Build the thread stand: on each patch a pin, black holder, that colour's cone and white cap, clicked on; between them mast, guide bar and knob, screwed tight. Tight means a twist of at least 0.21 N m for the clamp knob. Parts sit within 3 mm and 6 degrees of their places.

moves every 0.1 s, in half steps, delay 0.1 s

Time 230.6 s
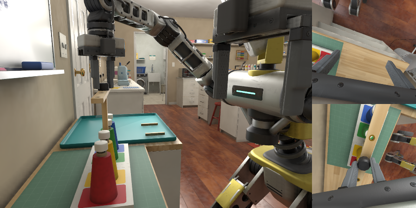C510 R466514382500600500577500564029e509468439 L531513314500600500531500405110e587485277

hold
hold
R500496500
R500476500
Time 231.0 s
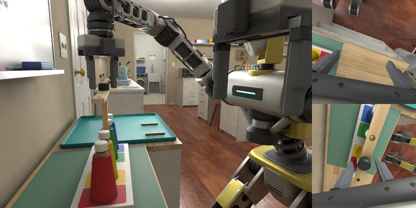C510 R466514382500600500576500565050e509468439 L531513314500600500531500405110e587485277

R506456504498500502520
R529454519496500506500
R552464537494500510500
R566472545491500514500
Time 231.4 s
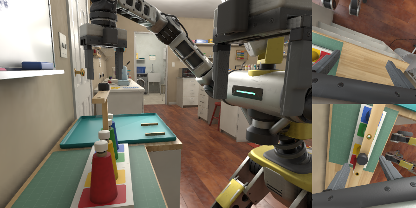C510 R468507383498600498576503564070e512465442 L531513313500600500531500405110e587485277

R570478545491500514500e537476598
R570480545491500512500e527494595
R566482543491500512500e518508587
R552484535494500510500e515508565
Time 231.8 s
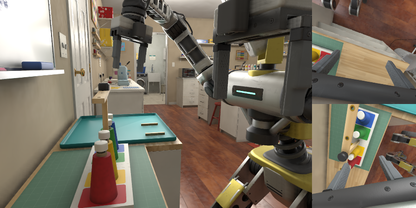C510 R483502393488599492576515564070e520459462 L531513314500600500531500405110e587485277

R537490524496500506500
R519496511
hold
hold
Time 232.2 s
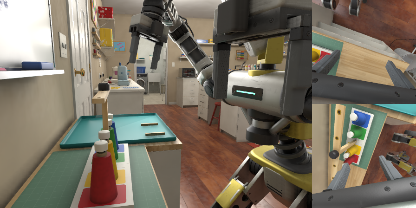C510 R492499399482598488574522563070e523460473 L531513314500600500531500405110e587485277

R498500500
hold
hold
hold
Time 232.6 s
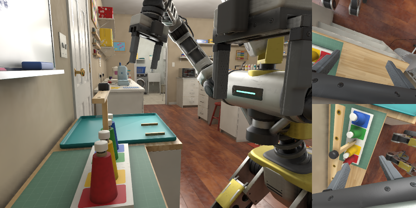C510 R491499399482598488575521563070e523460473 L531513314500600500531500405110e587485277

hold
hold
hold
hold
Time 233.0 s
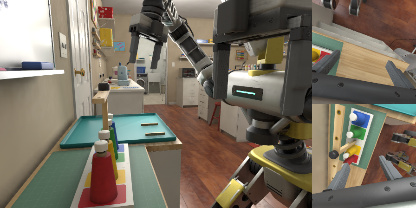C510 R491499399482598488575521563070e523460473 L531513314500600500531500405110e587485277

hold
hold
